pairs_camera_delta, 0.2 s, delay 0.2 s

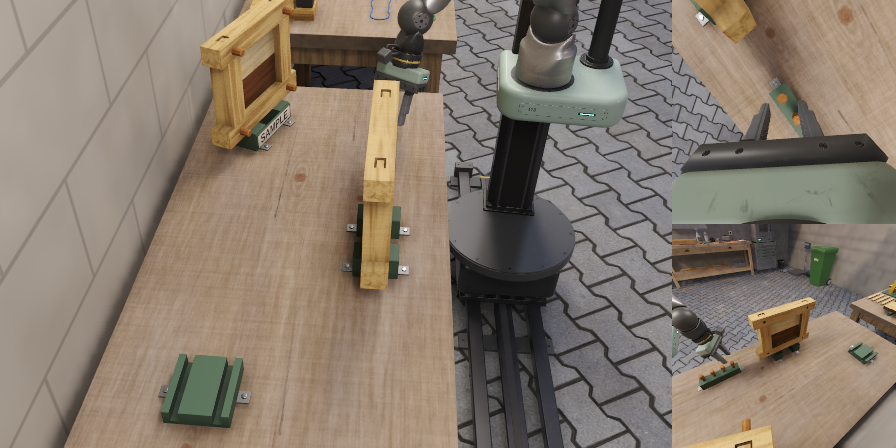R 127 -243 1641, -19 89 41, -81 -38 44, 38. Base. Camera 1006, 0 -76 -65

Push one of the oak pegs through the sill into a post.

position x=-1 y=+16 z=+8 rotation rx=+0.0 ry=-0.4 rz=-0.3 | base forward=+0 left=+0 turn_left=+0.0
